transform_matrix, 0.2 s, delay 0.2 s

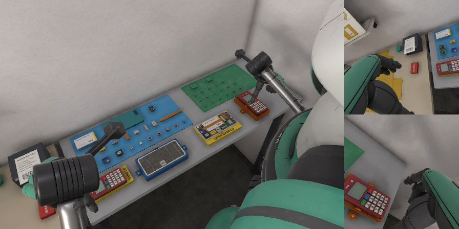R 222 -431 133, 0 0 -100, -42 -91 0, 72, tips 15 -12 123, 15 106 124, 6 43 75, -10 40 66, -21 39 59. L 415 274 340, 0 0 -100, -100 0 0, 96, tips 15 12 123, 21 -106 124, 4 -106 125, -12 -107 122, -28 -104 102. Base. Camera 116 328 812, 39 -53 -75, -83 -56 -3
right matrix: 0.909 -0.417 -0.001 0.222 -0.417 -0.909 0.001 -0.431 -0.001 0.000 -1.000 0.133; gripper: 0.072; thumb: 0.015 -0.012 0.123; index: 0.015 0.106 0.124; middle: 0.006 0.043 0.075; ring: -0.010 0.040 0.066; little: -0.021 0.039 0.059
left matrix: 0.000 -1.000 0.000 0.415 -1.000 0.000 0.000 0.274 0.000 0.000 -1.000 0.340; gripper: 0.096; thumb: 0.015 0.012 0.123; index: 0.021 -0.106 0.124; middle: 0.004 -0.106 0.125; ring: -0.012 -0.107 0.122; little: -0.028 -0.104 0.102
base: 0.000 0.000 0.000

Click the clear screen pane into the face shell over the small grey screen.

done
